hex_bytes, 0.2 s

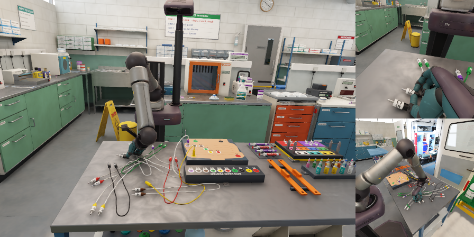R -227 510 960, -53 85 5, 4 -3 100, 0, tips 19 35 105, 19 56 108, 7 44 69, -10 40 61, -21 40 56. Base. Camera 506, 1 30 95, 100 -5 0

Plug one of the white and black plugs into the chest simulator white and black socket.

800800800800800800FFF7FF80F7F88008008008018017E88008007F07F68007F2800800800
